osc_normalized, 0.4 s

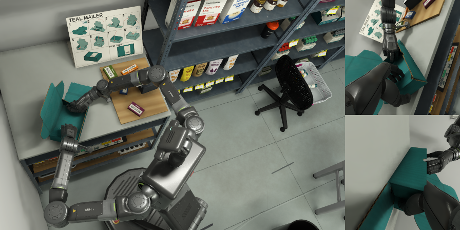R 627 -53 887, 78 32 -54, -38 92 -1, 0, tips 14 39 123, 24 52 125, 2 50 125, -10 43 56, -22 42 51. L 510 99 915, 25 11 -96, -44 90 -1, 48, tips 15 -16 125, 21 -81 125, 4 -78 125, -12 -77 121, -27 -79 109. Base. Camera 29 537 2620, 6 -46 -88, -82 -53 22

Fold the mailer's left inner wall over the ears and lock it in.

[0.000, 0.000, 0.000, 0.000, 0.000, 0.000, 0.99, 0.000, 0.000, 0.000, 0.000, 0.000, 0.000, 0.000, 0.000, 0.000, 0.000, 0.000, 0.000, 0.000, 0.000, 0.000, 0.140, 0.105, -0.104, 0.143, -0.385, -0.016, 0.18, 0.000, -0.026, 0.000, 0.000, 0.000, 0.000, 0.000, 0.000, 0.000, 0.000, 0.037, -0.001, 0.000, 0.029, 0.000, 0.000, 0.000, 0.000]
